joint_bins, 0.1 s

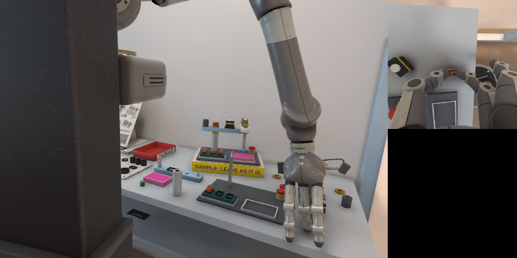R joints 43 63 -20 108 27 11 112, 244 -461 31, -16 -17 -97, -95 30 10, 15, tips 0 -20 174, 30 92 177, 0 18 178, -30 92 177. Torso joints 914. Base. Camera -380 -292 385, 95 22 -21, 24 -97 4

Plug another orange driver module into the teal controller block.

128 128 128 128 128 128 128 0 128 128 128 128 128 128 128 128 128 128 128 128 128 128 128 128
